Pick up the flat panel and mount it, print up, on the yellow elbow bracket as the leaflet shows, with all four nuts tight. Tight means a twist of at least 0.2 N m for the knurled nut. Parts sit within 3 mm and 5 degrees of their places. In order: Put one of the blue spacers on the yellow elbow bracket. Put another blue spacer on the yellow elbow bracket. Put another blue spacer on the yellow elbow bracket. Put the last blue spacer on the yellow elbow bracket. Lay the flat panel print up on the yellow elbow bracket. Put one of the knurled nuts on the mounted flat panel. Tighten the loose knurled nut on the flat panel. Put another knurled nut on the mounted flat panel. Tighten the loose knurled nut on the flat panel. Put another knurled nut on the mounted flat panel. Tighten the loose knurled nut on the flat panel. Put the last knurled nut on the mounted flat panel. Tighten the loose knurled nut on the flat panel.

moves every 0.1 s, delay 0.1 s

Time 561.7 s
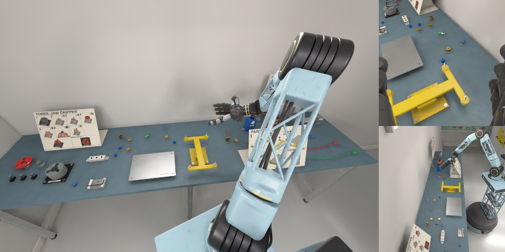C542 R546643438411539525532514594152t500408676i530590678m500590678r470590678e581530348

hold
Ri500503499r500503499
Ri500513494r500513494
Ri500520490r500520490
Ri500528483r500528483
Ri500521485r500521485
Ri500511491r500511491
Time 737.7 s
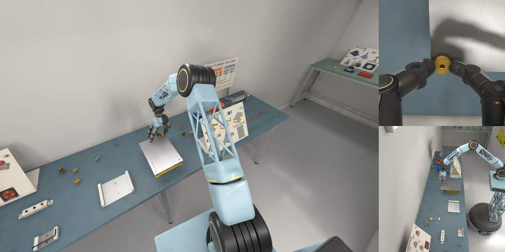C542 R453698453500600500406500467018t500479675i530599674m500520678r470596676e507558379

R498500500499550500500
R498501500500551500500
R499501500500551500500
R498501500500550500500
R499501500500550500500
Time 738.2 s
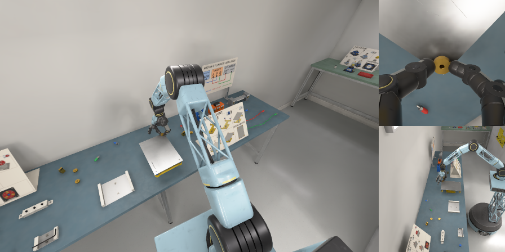C542 R453698453500600500416500554018t500478675i530596676m500520678r470595676e497556374

R499501501500551500500
R499501501500551499500
R499501501500551499500
R499501501500550500500
R500501501501550500500
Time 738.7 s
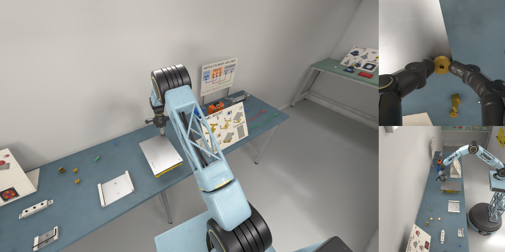C542 R453698453500600500483501599018t500478675i530596676m500519677r470595676e488557370

R500501502501551500500
R500501502500551499500
R501501502500551500500
R501502502500551500500
R502502502501551499500
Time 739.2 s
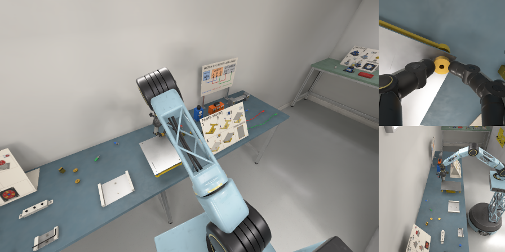C542 R453698453500600499568501573018t500478675i530596676m500519677r470595676e478558365

R502502502500550499500
R502502501500550499500
R502502502500549499500
R503502501500549499500
R503502501500549499500
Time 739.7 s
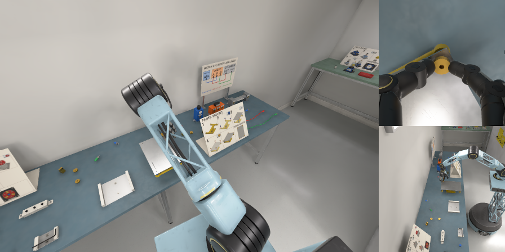C542 R453698453500600500600500492018t500478675i530596676m500520678r470595676e468562359

R503502501501548499500
R503502501501542499500
R503502501500536500500
R503502501499527500500
R504502501500519499500
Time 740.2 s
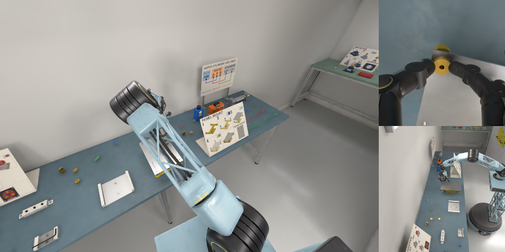C542 R453698453499600500565501424018t500478675i530596676m500520678r470595676e460567355

R503502500500510499500
hold
hold
Rt500517493i500499500m500475489
Rt500505499m500492498
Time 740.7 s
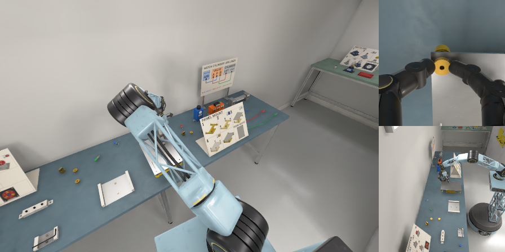C542 R453698453500600500551500414018t500478676i530596676m500520678r470595676e458568354

Rt500499500i500501500m500500501
Ri500501500m500501500
Rt500500499
Rt500500499m500500499
Rt500498500m500503500
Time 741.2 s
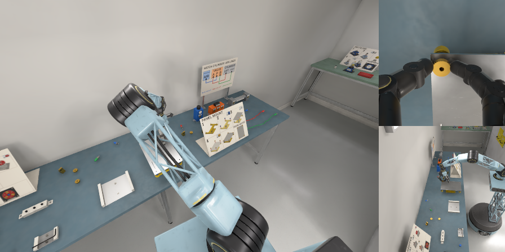C542 R453698453500600500551500414023t500475676i530596676m500522678r470595676e458568354

Rt500493500i500510494m500508500r500511494
Rt500489500i500516490m500513500r500517491
Rt500490500i500516490m500515500r500520488
Rt500495500i500516489m500512500r500516489
Ri500512492m500509501r500512491
R500500500i500510493m500505501r500509493
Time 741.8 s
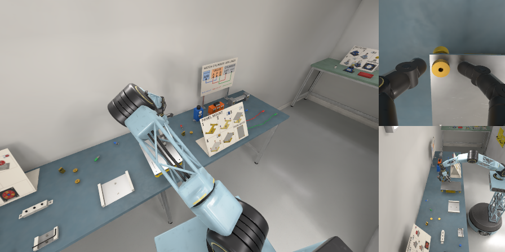C542 R453698453500600500551500414048t500464676i530616663m500536677r470617663e458568354

R500500500500501500500i500506495m500503501
R501497500m500501501r500502498
R504486502m500499501
R511477506501501498500m500496500r500502498
R527480514503503494500i500503497m500495500r500503497
